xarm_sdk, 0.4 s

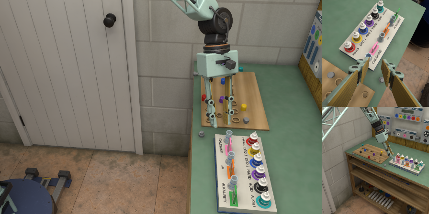R 1007 131 116, 15 -40 -90, -91 -42 4, 39. Camera 887 -667 821, -9 76 -64, 99 11 0
arm.set_servo_cartesian([1007.2, 130.8, 116.5, 177.5, -25.2, -64.3])
arm.set_gripper_position(191)

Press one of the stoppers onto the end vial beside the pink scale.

arm.set_servo_cartesian([984.8, 143.1, 116.0, 176.2, -41.7, -68.1])
